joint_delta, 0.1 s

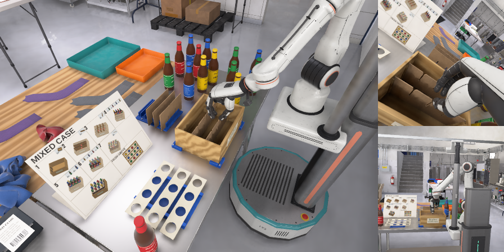R joints -58 -3 139 -76 44 97, 391 304 150, 8 0 -100, 100 0 8, 13, tips 21 50 176, 34 83 178, 8 84 177, -14 57 91, -30 55 84. Torso joints 522. Base. Camera 137 1034 859, 34 -61 -71, -88 -48 0

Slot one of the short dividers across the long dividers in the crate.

R546515462523479445499t499501500i500499500m500500500r500500502l501500501 B500500500
